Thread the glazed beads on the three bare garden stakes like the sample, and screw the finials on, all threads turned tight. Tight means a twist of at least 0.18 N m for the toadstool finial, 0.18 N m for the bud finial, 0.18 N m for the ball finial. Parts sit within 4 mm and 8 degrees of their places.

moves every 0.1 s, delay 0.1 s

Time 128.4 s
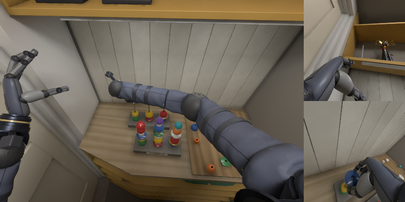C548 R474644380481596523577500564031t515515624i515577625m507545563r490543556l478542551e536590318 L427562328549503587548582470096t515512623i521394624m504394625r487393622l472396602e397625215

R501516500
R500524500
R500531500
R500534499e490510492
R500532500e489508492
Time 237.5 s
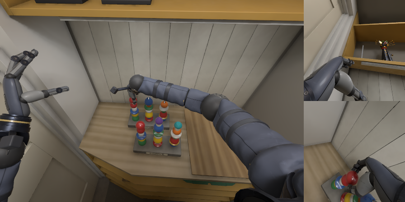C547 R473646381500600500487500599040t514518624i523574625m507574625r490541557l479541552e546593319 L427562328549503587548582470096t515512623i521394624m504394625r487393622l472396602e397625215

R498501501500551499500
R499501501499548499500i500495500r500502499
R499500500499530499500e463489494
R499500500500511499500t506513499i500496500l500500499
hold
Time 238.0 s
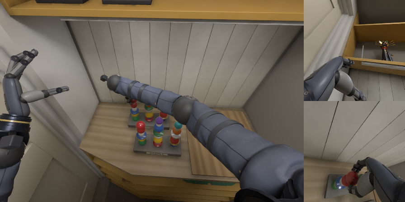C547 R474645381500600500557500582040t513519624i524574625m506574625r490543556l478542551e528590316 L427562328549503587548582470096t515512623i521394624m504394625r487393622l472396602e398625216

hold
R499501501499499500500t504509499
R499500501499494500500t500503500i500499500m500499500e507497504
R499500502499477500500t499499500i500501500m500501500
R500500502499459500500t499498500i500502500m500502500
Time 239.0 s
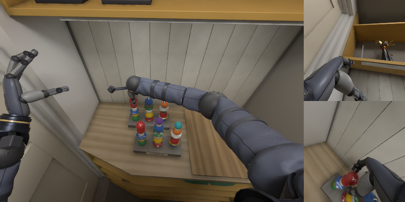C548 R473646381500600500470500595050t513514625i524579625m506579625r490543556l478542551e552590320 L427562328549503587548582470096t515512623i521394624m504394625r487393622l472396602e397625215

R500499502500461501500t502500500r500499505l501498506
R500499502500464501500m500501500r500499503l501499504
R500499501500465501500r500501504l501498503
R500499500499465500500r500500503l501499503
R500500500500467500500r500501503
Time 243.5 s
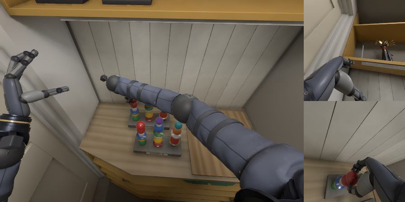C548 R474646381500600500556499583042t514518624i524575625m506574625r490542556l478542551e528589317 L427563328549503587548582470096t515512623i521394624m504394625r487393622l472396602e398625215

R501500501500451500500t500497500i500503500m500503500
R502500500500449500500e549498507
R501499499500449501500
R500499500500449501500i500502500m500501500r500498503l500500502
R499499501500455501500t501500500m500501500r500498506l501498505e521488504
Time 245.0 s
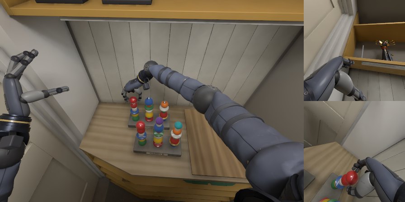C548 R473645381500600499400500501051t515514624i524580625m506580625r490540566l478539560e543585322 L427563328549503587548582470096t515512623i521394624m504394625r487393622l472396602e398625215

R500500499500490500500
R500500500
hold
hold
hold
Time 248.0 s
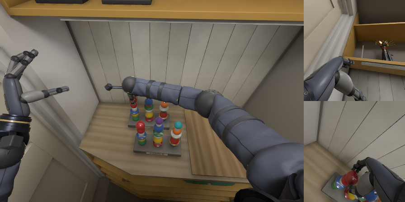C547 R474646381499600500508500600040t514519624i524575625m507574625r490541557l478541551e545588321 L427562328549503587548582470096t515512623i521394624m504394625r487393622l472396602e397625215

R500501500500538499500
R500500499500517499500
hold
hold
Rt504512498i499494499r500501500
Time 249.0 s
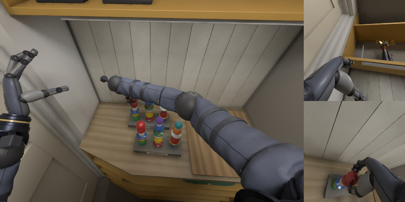C547 R474645381500600500544499590043t514517624i524576626m506575625r490542556l478541551e534588319 L427562328549503587548582470096t515512623i521394624m504394625r487393622l472396602e398625215

R502500500500450501500i500503500
R500500499500450501500e540493505
R499499500500451500500t501500500m500501500r500500503l500500503
R499499501500456500500m500501500r500499504l500499503e519488504
R500500501499462501500r500499507l501498506
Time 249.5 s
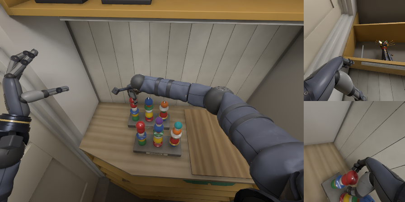C548 R474646381501600500447500585050t514514624i524579626m506579625r490542558l478541552e557584323 L427562328549503587548582470096t515512623i521394624m504394625r487393622l472396602e397625215

R500499501499464501500l500499503
R500498501500466501500r500500504
R500499501500467501500r500500502l500500502
R499501500500468500500r500500502
R499500500500471500500
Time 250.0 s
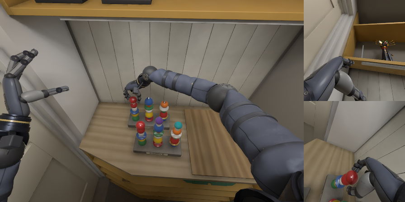C548 R474645381500600500408501540050t514514624i524579626m506579625r490541564l478540557e556584323 L427562328549503587548582470096t515512623i521394624m504394625r487393622l472396602e397625215

R499500499500475500500l501500501
R500500500500478500500l501500501
R500500500500479500500
R500500500501481500500
R500500499501489500500
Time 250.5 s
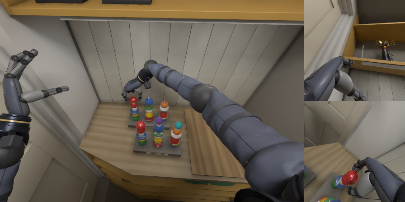C548 R473645381500600499400500494050t514514624i524579626m506579625r490541566l479540559e540583322 L427562328549503587548582470096t515512623i521394624m504394625r487393622l472396602e397625215

R500500500500496500500l500499501
hold
hold
R501500500
hold
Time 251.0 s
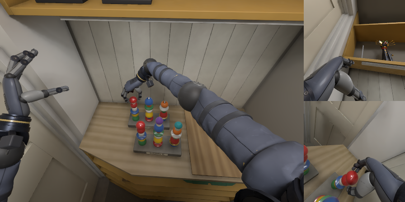C548 R473645381500600500401500483050t514514624i524579626m506579625r490541566l479539560e532580321 L427562328549503587548582470096t515512623i521394624m504394625r487393622l472396602e397625215

hold
R500500500500502500500t501505500i500495500m500496500
R501500499500503500500t501508500i500491500m500492500
R501500499500503500500t501505500i500497500m500498500l500501499
R500500500500504500500t501508499i499497499m500498499r500500497l501501498
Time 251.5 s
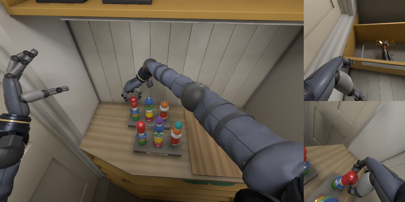C548 R474645381500600500401500486043t515517624i524575626m506575625r490541566l479539560e535582322 L427562328549503587548582470096t515512623i521394624m504394625r487393622l472396602e398625215

R501501501500514500500t501511498i499496499m500497499l501500497
R501501501500524500500i499495499r500500497l501500497e541508503
R501500500500528500500t500511498i499494499m500495499r500500497
R501501500500530500500i499493499r500500497l500500498
R500501500500533501500r500500497l500500498
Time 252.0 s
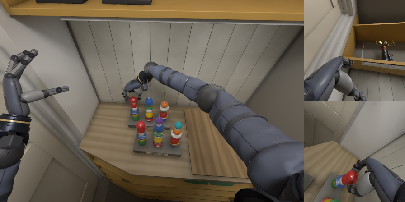C547 R474646381501600500401501517040t515520624i524576625m506575625r490540562l479539556e550584323 L427562328549503587548582470096t515512623i521394624m504394625r487393622l472396602e397625215

R500501499500534501500r500500497l500501498e518503499
R500501499500536500500e509514494
R500501500500538500500r500501497l500501498
R501501500500540500500
R500501500500544500500
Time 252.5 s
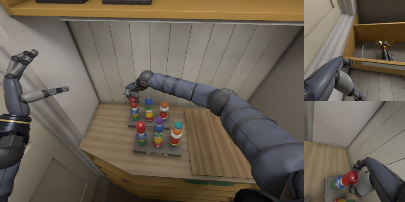C548 R474646381500600500433500574040t514520624i524575625m506575625r490541558l479540553e558588321 L427562328549503587548582470096t515512623i521394624m504394625r487393622l472396602e397625215

R500501500500549500500t502510499r500501499l500501499
R500501500500551500500
R500501500500551499500
R500501500499551499500t502511498r499501499
R500501500499547499500e445491491
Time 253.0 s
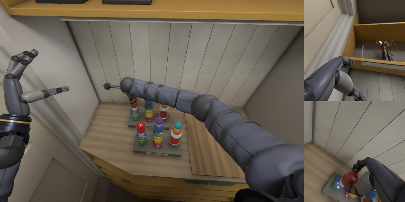C548 R474646381499600500517500599040t514519624i524575625m506574624r490542556l478542551e542592319 L427562328549503587548582470096t515512623i521394624m504394625r487393622l472396602e397625215

R500501499500529499500
hold
R501501500500502500500
hold
hold
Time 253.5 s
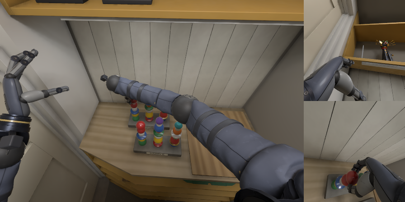C548 R474646380500600500558500581040t515519624i524575625m506574624r490542556l478542551e527590316 L427562328549503587548582470096t515512623i521394624m504394625r487393622l472396602e397625215

R501501500500499500500t501509499i500496500m500497500
R501500500500494500500t500503500i500499500m500499500
R501500501500477500500t500499500i500501500m500501500e528502508
R501500502499459500500t500498500i500502500m500502500
R501500501499450500500t500497500i500503500m500503500
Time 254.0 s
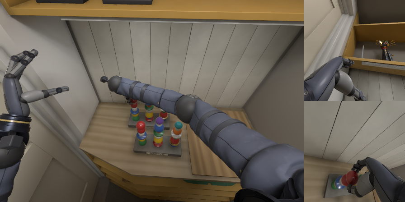C548 R474646381500600500545500590042t515518624i524576626m506575625r490542556l478542551e534590318 L427562328549503587548582470096t515512623i521394624m504394625r487393622l472396602e398625215

R501500501500449500500t499497500i500503500m500503500e548498506
R500499500500449501500
R499498500500450501500r500498503l500499503e532490504
R499499501500455501500i500501500m500501500r500498506
R499499502500462501500r500498506l501497504e510490503
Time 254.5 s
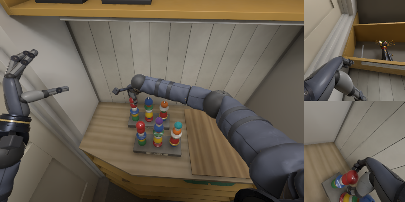C548 R474646380501600500453501588049t515514624i524579625m506578625r490542557l478541552e556589321 L427562328549503587548582470096t515512623i521394624m504394625r487393622l472396602e397625215

R499498501500465501500m500501500r500500503l501498503
R499498501500465501500r500500502l501499503
R499499501500466501500r500500502
R500500501500467500500l501500502
R500500500500472500500r500500502
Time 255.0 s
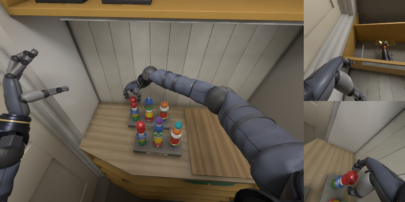C548 R474646381501600500405501532050t515514624i524580625m506579625r490540563l479539557e552586322 L427562328549503587548582470096t515512623i521394624m504394625r487393622l472396602e397625215

R499499500500476501500r500500502l500500502
R499499500500478500500
R500500500500479500500r500500501
R500500499501482500500
R500500499501490500500
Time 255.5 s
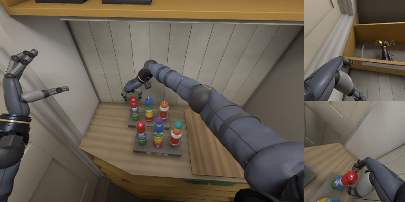C548 R473646381500600499400500492050t515514624i524580625m506579625r490540566l478539559e539583322 L427562328549503587548582470096t515512623i521394624m504394625r487393622l472396602e397625215

hold
hold
hold
hold
R499500500500501500500t500503500i500497500m500498500
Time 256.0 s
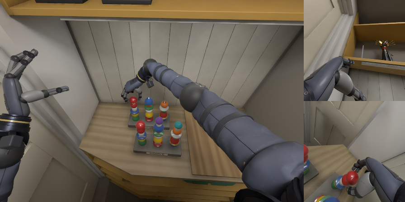C548 R473646381500600500401500483050t515514624i524580625m506579625r490540566l478539560e533582321 L427562328549503587548582470096t515512623i521394624m504394625r487393622l472396602e397625215

R499500500500503500500t500511500i500489500m500490500
R500500500500503500500t500502500i500499500m500499500
R501500500500505500500t501506500i499499500m500499500r500500499l501500499
R501500501500514499500t501510498i499497499m500499499r500500497l501500497
R501500501500523499500t501511498m500496499e538509502
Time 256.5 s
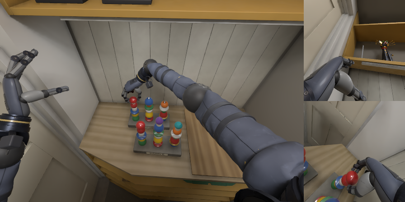C548 R473646381500600500401500489044t515517625i524576626m506576625r490540566l479539559e537583321 L427562328549503587548582470096t515512623i521394624m504394625r487393622l472396602e397625215

R501500500500527500500t501511498i499492499m500494499r500500497l501500497
R500500499500529501500r500500497l501501497
R500501499500532501500
R500501499500534501500r500500497l500500498
R500501500500535500500t502511498r500501497l500500498
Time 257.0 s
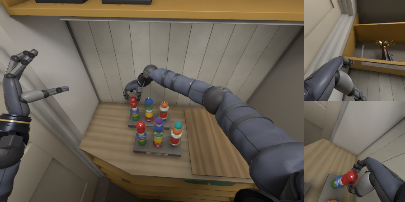C548 R474646381500600500408500539040t514520624i524575626m506574625r490540561l479540555e555586322 L427562328549503587548582470096t515512623i521394624m504394625r487393622l472396602e397625215

R500501500499535500500
R500501500500535500500
R500501500500540500500r500501498l500501499
R500501500500546500500
R499501500500550500500
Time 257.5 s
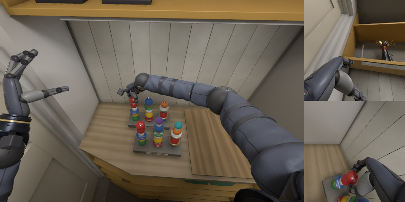C548 R474646381500600500454500589040t514519624i524575626m506574625r490541558l479540552e556587322 L427562328549503587548582470096t515512623i521394624m504394625r487393622l472396602e397625215

R499501500500551500500r500501499l500501499
R499501500500551499500e450500493
R499501500499551499500
R500500500499538499500
R500500500500517499500
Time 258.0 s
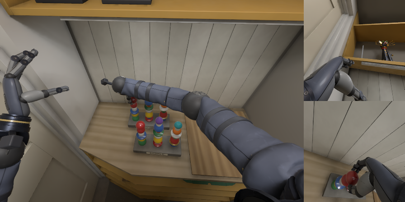C547 R474646381499600500545500589040t513519624i524574626m506573625r490542556l478541551e533589319 L427562328549503587548582470096t515512623i521394624m504394625r487393622l472396602e397625215

hold
hold
Rt504512499i500495499m500497499r499501499
R500500500499499500500t501506500i500498500m500499500
R500500500499495500500t499500500i499500500m500501500r500499500
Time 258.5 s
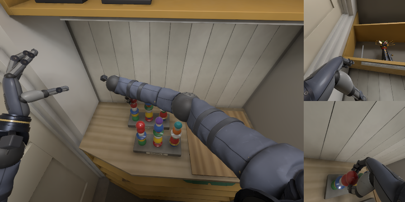C548 R474646381500600501558499582040t514518624i524574626m506573625r490542556l478541551e527588317 L427562328549503587548582470096t515512623i521394624m504394625r487393622l472396602e397625215

R500500501500477500500t499498500i500501500m500502500r501499500
R500500501500459500500t499497500i500503500m500503500e547503510
R502500501499451500500t500496500i500504500m500504500
R502500501499449501500m500503500
R500500500500450501500e540493505
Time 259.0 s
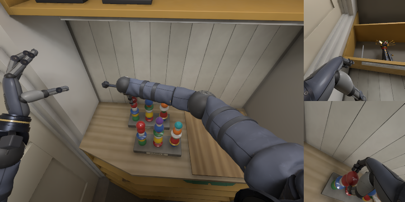C548 R474646381501600500509500600047t513515624i524578626m506577625r491542556l478541551e544589320 L427562328549503587548582470096t515512623i521394624m504394625r487393622l472396602e397625215

R499499500500451501500t501500500i500501500m500501500r499500503l500499501
R499499500500456500500t502500500r499499503l501498505e520488504
R500500501500462500500r500499507l500499504
R500498501499465501500r500500504l500499503
R500499501499466501500t501500500r500500503l500500502
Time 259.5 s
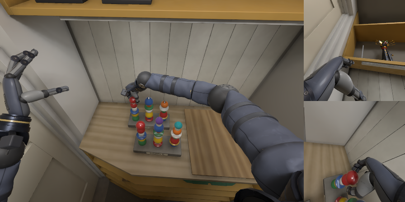C548 R474646381501600500430501571051t514514624i523580626m506579625r490541560l478540555e558584322 L427562328549503587548582470096t515512623i521394624m504394625r487393622l472396602e397625215

R500499501500466501500r500500502
R499500500500467500500l501500502
R499500500500471500500r500500502
R499500500500476500500r500500502l500500502
R500500500500479500500l500500502
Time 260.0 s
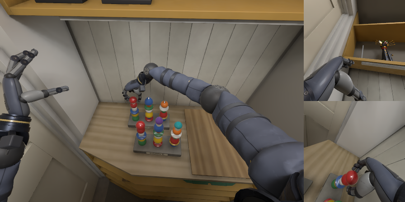C548 R473645381500600500402500518051t515514624i523580626m506579625r490541564l479539557e550585322 L427562328549503587548582470096t515512623i521394624m504394625r487393622l472396602e397625215

R500500500500480500500r500499501
R500500500501481500500
R499499499501488500500
R500500499500496500500
hold
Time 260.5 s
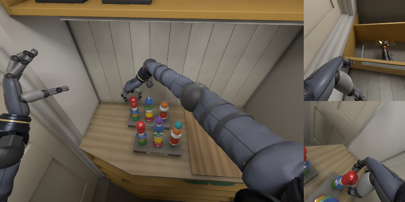C548 R473646381500600500401500484051t515514624i523580626m506579625r490540566l479539559e533581321 L427562328549503587548582470096t515512623i521394624m504394625r487393622l472396602e397625215

hold
hold
hold
R500500500500501500500t500509500i500491500m500492500
R500500500500502500500t500502500i500499500m500499500
